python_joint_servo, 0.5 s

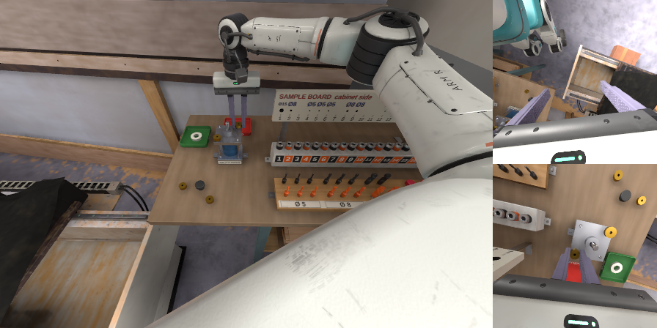R joints 102 30 -103 65 -78 88 -122, 584 -225 134, 0 0 -100, 41 91 0, 23. L joints -8 125 41 112 -46 101 -138, 318 305 345, 0 0 -100, 0 100 0, 128. Torso joints 344. Base. Head -26 50. Camera 139 -35 489, 57 -29 -77, -45 -90 0
right.servo_j([1.774, 0.518, -1.798, 1.140, -1.359, 1.531, -2.126])
right.gripper.move(0.023)
left.servo_j([-0.132, 2.180, 0.709, 1.951, -0.797, 1.760, -2.416])
left.gripper.move(0.128)
torso.move(0.344)
base.move(0.000, 0.000, 0.000)
head.move(-0.462, 0.874)

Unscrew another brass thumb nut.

right.servo_j([1.759, 0.521, -1.763, 1.139, -1.383, 1.551, -2.599])
right.gripper.move(0.000)
left.servo_j([-0.131, 2.178, 0.709, 1.953, -0.797, 1.760, -2.415])
